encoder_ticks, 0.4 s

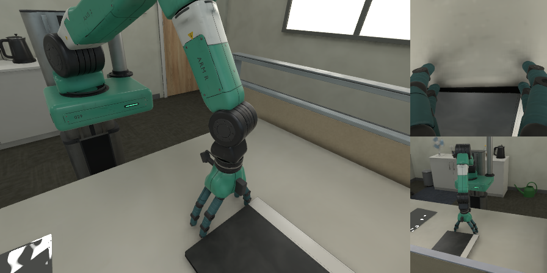R joints -19 56 96 0 28 -72, 546 163 18, -1 -1 -100, -1 100 -1, 126, tips 18 -74 146, 18 74 146, -18 74 147, -18 -74 146. Torso joints 792. Camera 788 -95 447, -67 54 -52, 61 79 3
1837,2684,3146,2047,2371,1229,126,18,-74,146,18,74,146,-18,74,147,-18,-74,146,792

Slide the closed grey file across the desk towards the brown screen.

1856,2744,2978,2050,2472,1213,126,18,-74,146,18,74,146,-18,74,146,-18,-74,146,792
